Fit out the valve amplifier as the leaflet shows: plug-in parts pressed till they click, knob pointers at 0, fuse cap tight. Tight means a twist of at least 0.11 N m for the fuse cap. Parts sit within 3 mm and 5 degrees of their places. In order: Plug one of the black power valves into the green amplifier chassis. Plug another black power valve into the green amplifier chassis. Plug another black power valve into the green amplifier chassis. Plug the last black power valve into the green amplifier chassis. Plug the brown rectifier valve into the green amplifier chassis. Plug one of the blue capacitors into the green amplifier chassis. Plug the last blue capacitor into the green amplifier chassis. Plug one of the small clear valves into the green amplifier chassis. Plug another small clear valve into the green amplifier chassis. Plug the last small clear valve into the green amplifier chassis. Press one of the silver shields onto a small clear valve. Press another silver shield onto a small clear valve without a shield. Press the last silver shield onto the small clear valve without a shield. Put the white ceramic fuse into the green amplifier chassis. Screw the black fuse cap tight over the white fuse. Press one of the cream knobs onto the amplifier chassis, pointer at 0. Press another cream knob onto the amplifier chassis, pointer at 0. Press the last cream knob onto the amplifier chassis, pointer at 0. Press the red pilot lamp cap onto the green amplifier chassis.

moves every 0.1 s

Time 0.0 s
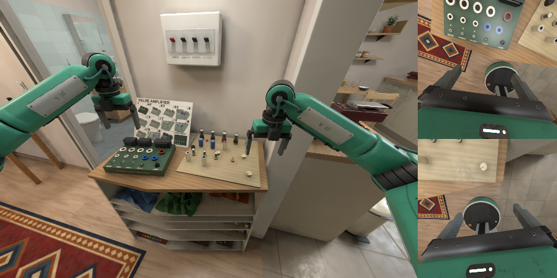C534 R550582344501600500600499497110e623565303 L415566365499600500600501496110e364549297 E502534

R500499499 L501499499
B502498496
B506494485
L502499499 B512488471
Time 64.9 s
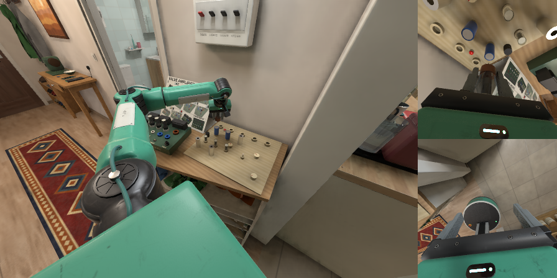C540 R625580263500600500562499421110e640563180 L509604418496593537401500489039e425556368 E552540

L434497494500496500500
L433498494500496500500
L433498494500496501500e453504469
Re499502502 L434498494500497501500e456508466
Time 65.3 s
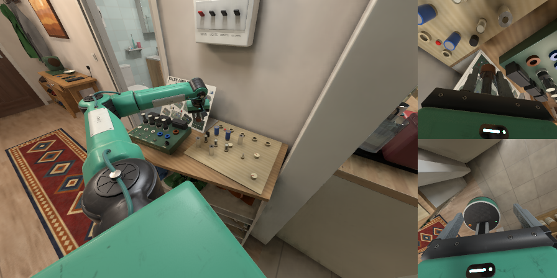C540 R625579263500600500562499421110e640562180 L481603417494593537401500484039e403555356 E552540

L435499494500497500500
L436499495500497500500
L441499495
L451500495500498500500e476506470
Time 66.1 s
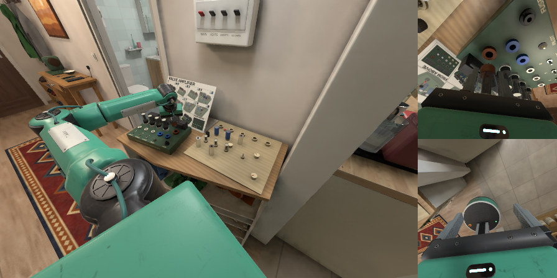C540 R625579263500600500562499421110e640562180 L449610415492593537402500480039e382560334 E552540

L500507498
hold
hold
hold
L501504499500500500490
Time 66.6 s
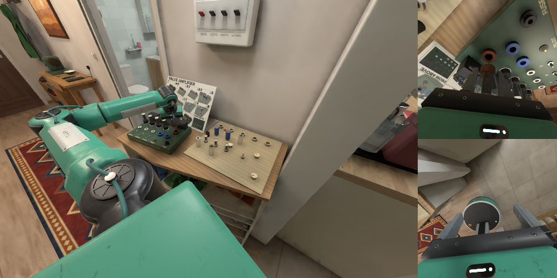C540 R625579263501600500562499421110e640562180 L449611415493593537402500480039e382559334 E552540

L501510500
L500513500
L500512499
L500510498
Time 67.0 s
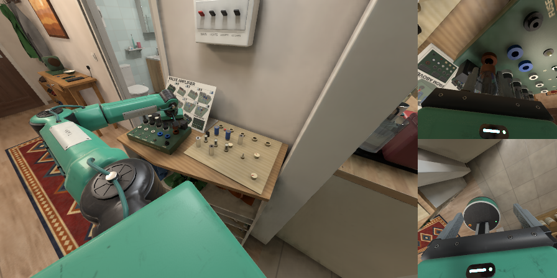C540 R625579263501600500562499421110e640562180 L450616415493593537402500480038e382559334 E552540

L500508498
L500506499
L500506499
L500507499
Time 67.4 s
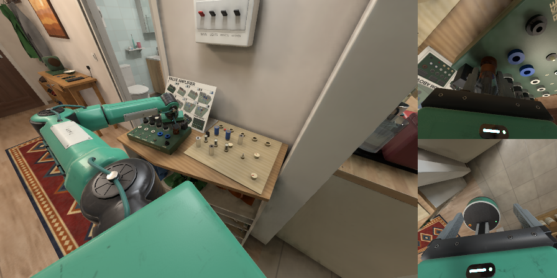C540 R625579263501600500562499421110e640562181 L450619415492593537402500480038e383558335 E552540

L500509499
L500510499
L500511499
L500508500
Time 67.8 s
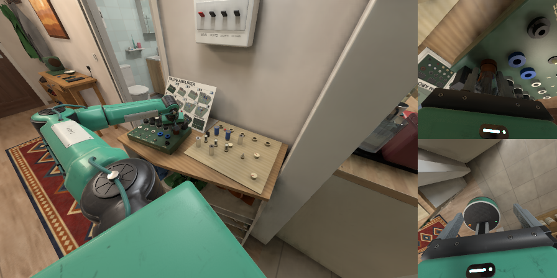C540 R625579263501600500562500421110e640562181 L450621415492592538402500480038e383558336 E552540

hold
hold
L499503500
L499498500e501504501
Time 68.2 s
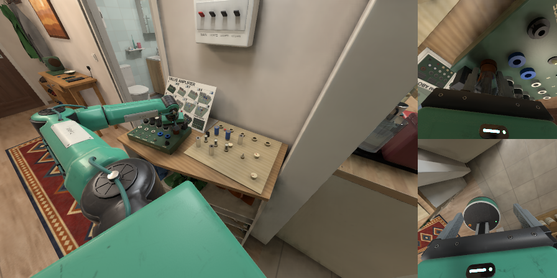C540 R625579263500600500562499421110e640562181 L450621415493593537402500480038e383558335 E552540

L500497500
hold
hold
hold
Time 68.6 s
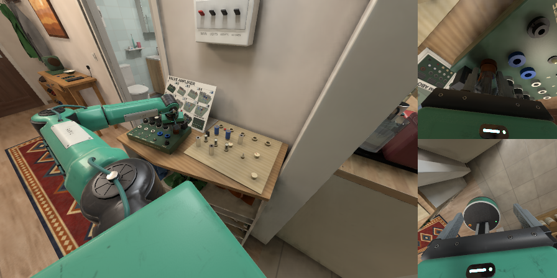C540 R625579263501600500562499421110e640562181 L450621415492593536402500480038e383559335 E552540

L500498499501500500514
L500498499501500500512
hold
hold
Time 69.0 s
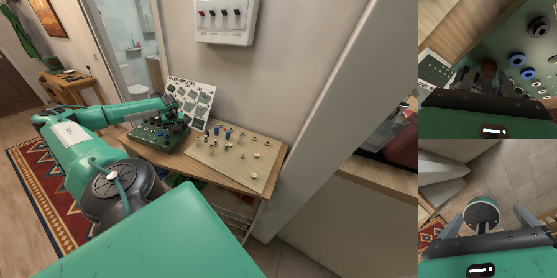C540 R625579263501600500562499421110e640562180 L450620415492593537402500480050e383558335 E552540

L499497499
L500490499
L500481499
L500465498
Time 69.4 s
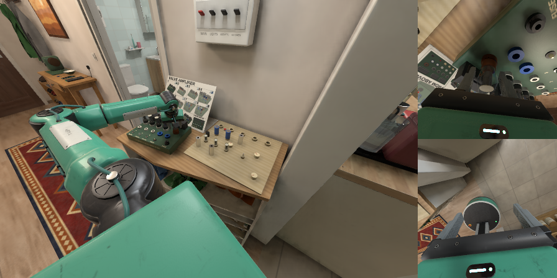C540 R625579263501600500562499421110e640562180 L450615415492593537402500480050e382558334 E552540

L500451498
L500447498e503502504
L502451498499502500500e505503507
L511464500498509500500e508501511
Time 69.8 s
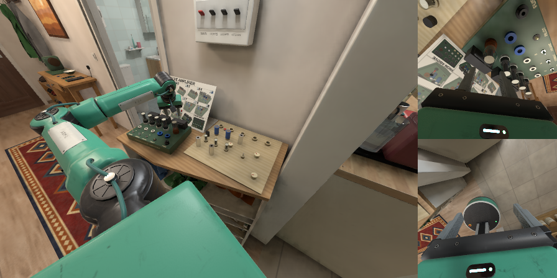C540 R625579263501600500562499421110e640562181 L450595415494593537402500482050e383559335 E552540

L522477502498517500500e511501514
L529487503497525500500
L531491502496531500500
L529494501496534501500
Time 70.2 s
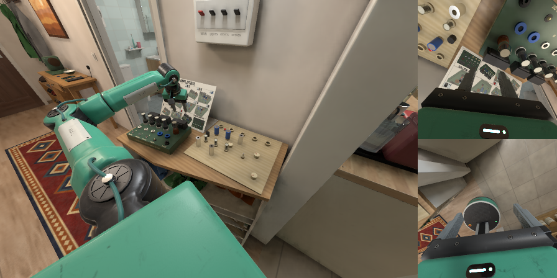C540 R625579263501600500562499421110e640562180 L462590416506595532402500520050e387559340 E552540

L526495500496534501500
L524496500496534502500
L523497500497535502500
L523498500497535503500
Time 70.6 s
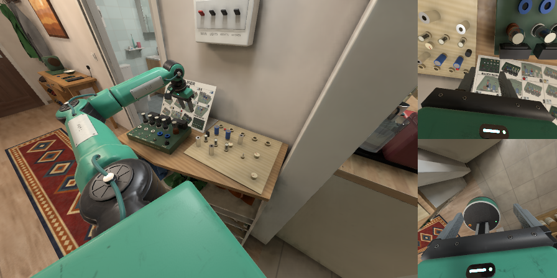C540 R625579263501600500562499421110e640562180 L472589417517597520424500565050e392557346 E552540

L522498500497534503500
L521498499497534503500
L519498499498534504500
L519499499499534504500
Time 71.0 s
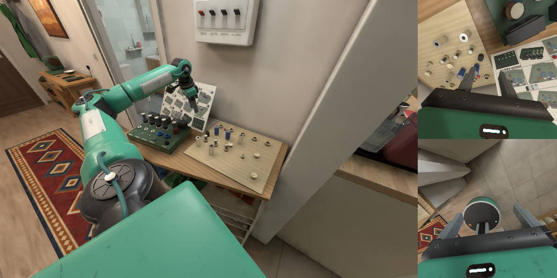C540 R625579263501600500562499421110e640562180 L481589417518598507464500593050e400556353 E552540

L519499500499534504500
L519500500499535504500
L519501500500535505500
L519503500501534505500
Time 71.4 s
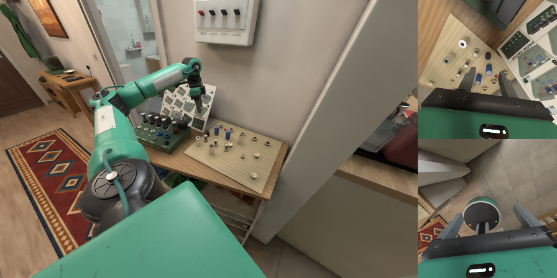C540 R625579263501600500562499421110e640562180 L489590418513599498513500599050e409555360 E552540

L520504501502534504500e525496514
L520505502502534504500e525495513
L521507502503534504500e525496512
L522511502503534504500e525498512
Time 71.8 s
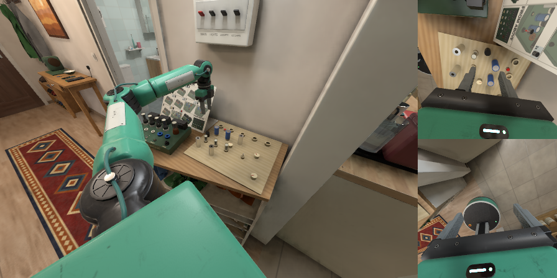C540 R625579263501600500562499421110e640562180 L497593419505600496559500581050e419553365 E552540

L524514503503535504500
L526523504504534503500
L528532504504531502500
L523539503503521501500
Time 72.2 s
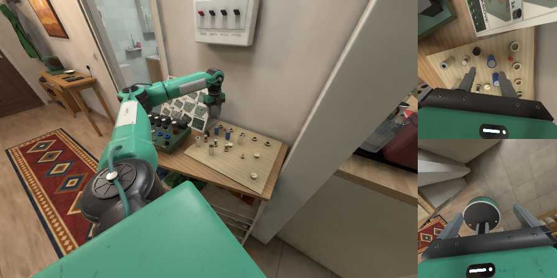C540 R625579263501600500562499421110e640562180 L508604421500600499589500546050e429554370 E552540

L516540502
L507531500501502500500
L502519499
L500508499
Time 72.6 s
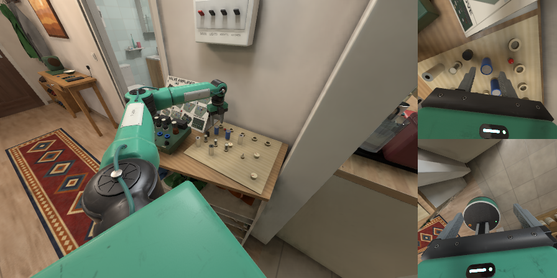C540 R625579263501600500562499421110e640562180 L511617421500600500591500542050e432557371 E552540

hold
hold
hold
L498505497
L496512495
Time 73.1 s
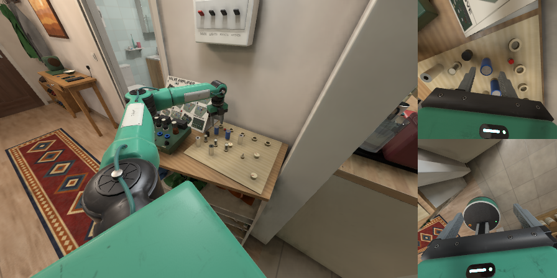C540 R625579263501600500562499421110e640562180 L511618421500600500591500542050e432558371 E552540

L496521496
L498526498
L500522499
L500515499
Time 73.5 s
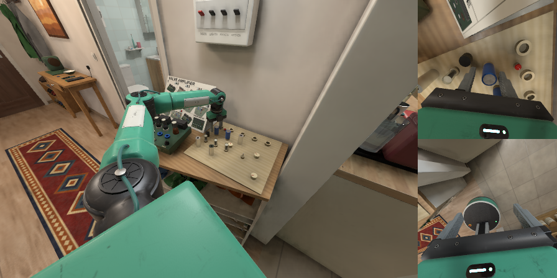C540 R625579263501600500562499421110e640562180 L510627421500600500591500542050e432560370 E552540

L500507498
L500503498
hold
hold
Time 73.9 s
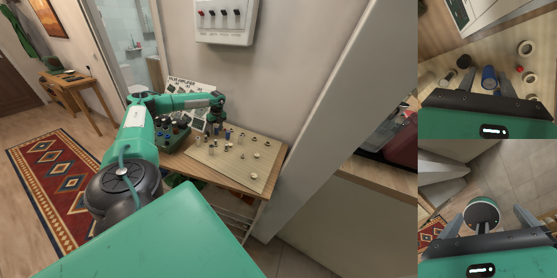C540 R625579263501600500562499421110e640562180 L510630421500600500591500542050e432561371 E552540

L500499499500500500460
L500498499500500500460
L500498499500500500462
hold
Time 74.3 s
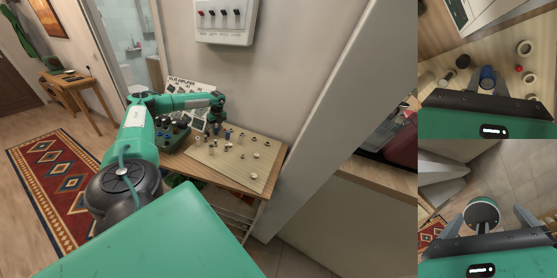C540 R625579263501600500562499421110e640562180 L510630421500600500591500542028e432561371 E552540

L499498498
L499494498
L499488498
L499478498
L499472498e501492501
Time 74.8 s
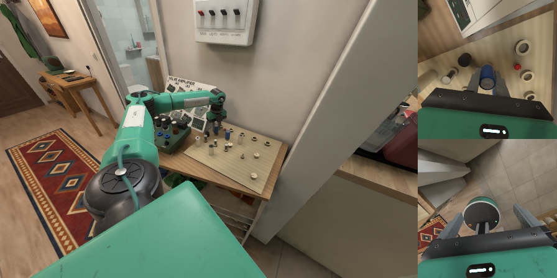C540 R625579263501600500562499421110e640562180 L510626421500600500591500542028e431560370 E552540

L500468498e501490501
L500468499
L500475499
L500484499
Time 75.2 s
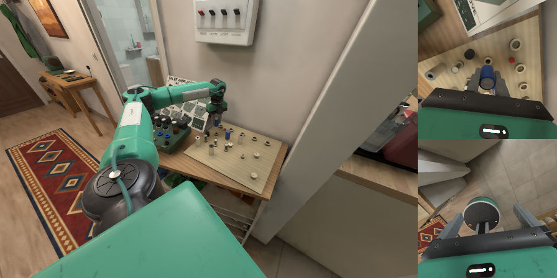C540 R625579263501600500562499421110e640562180 L510614421500600500591500542028e431556370 E552540

L500492498
hold
hold
hold
L499491499
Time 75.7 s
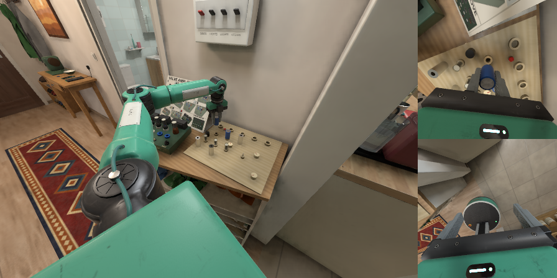C540 R625579263501600500562499421110e640562180 L510612421500600500591500542028e431556370 E552540

L495482498
L484470496500499500500
L472463494
L457462492500498500500
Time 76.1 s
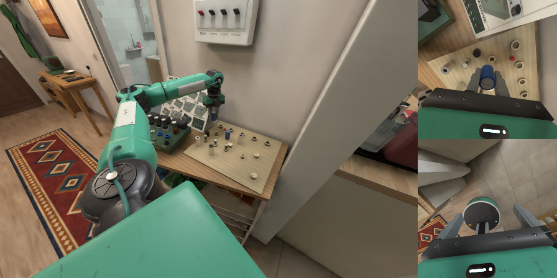C540 R625579263500600500562499421110e640562180 L504602420500600500590500543028e425554368 E552540

L446468491500497500500
L439476490499496500500
L437483490499496500500
L436489490500496501500
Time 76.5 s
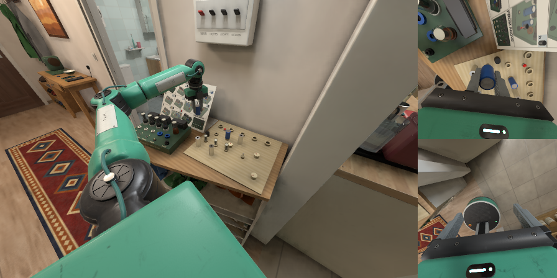C540 R625579263501600500562499421110e640562180 L481591417501600500588499548028e408555359 E552540

L435494489500496501500
L435497489500496500500
Re500500500 L434499489500496500500e466509468
L434499489500496500500e470512468
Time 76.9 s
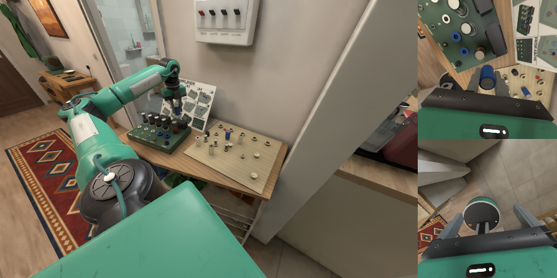C540 R625579263500600500562499421110e640562180 L457590413501600500585499552028e392557346 E552540

L437501489500496501500
L445512491500497501500
L456525492
L474534495
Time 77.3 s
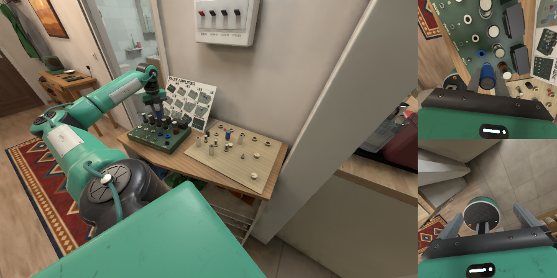C540 R625579263501600500562499421110e641562180 L431596410500600500583500556028e381561333 E552540

L489537498e494502491
L498530499e499503498
Re500503501 L500519499
L500507498
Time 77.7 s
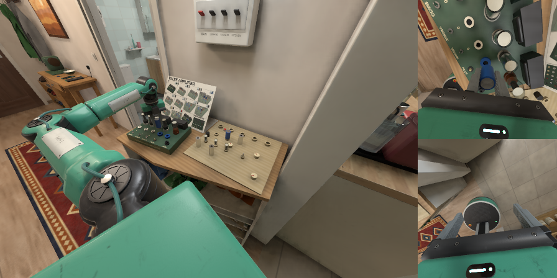C540 R625579263501600500562499421110e640562180 L428609409500600500583500556028e379562330 E552540

hold
L500498499
hold
L500500499
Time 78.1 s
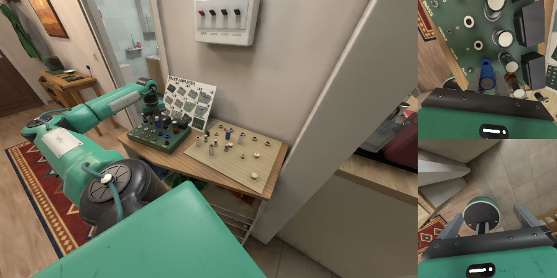C540 R625579263501600500562499421110e640562181 L428609409500600500583500556028e379562330 E552540

L499505497
L498511496500499500500
L498513496
L498512498
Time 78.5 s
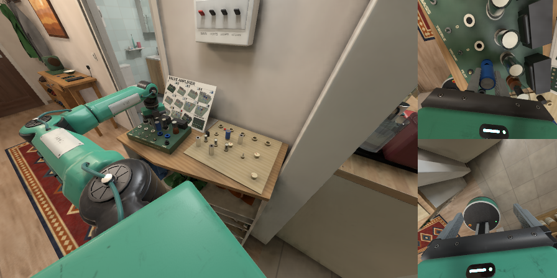C540 R625579263501600500562499421110e640562181 L427613409500600500582500557028e379562329 E552540

L499510499
L500508499
L501507499
L500508499
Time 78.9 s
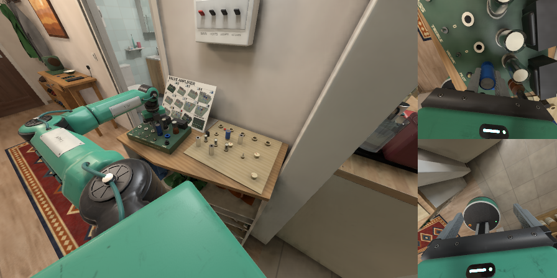C540 R625579263501600500562499421110e640562181 L427617409500600500582500557028e379562329 E552540

L500509499
L500510499
L500509499
hold
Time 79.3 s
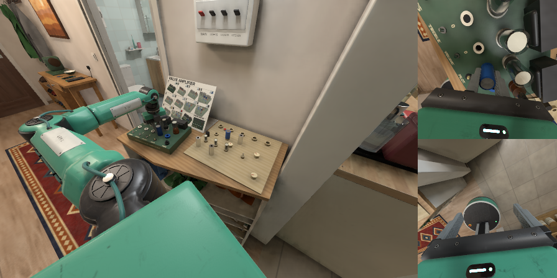C540 R625579263501600500562500421110e640562181 L427619409500600500582500557028e379561329 E552540

hold
L500502499
L500498499
L500497499
hold
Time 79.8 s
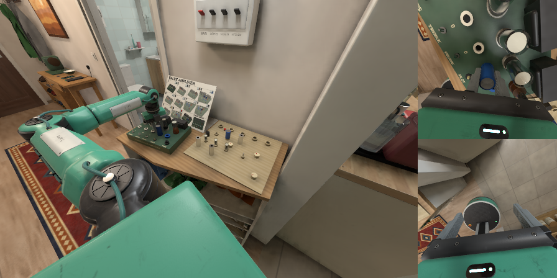C540 R625579263501600500562499421110e640562181 L427619408500600499582500557028e379561329 E552540

hold
hold
L500497499501500500514
L500497499501500500511
hold
